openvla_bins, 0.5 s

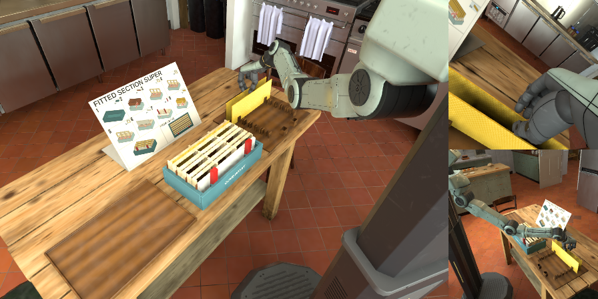R 111 -291 1394, -4 71 70, -76 -47 44, 14, tips 20 39 149, 31 73 150, 8 73 150, -13 48 80. Base. Camera 871, 2 -72 -69

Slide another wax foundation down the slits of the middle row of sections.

128 129 129 128 128 128 9 128 133 128 128 125 128 128 123 127 128 128 128 128 128 128
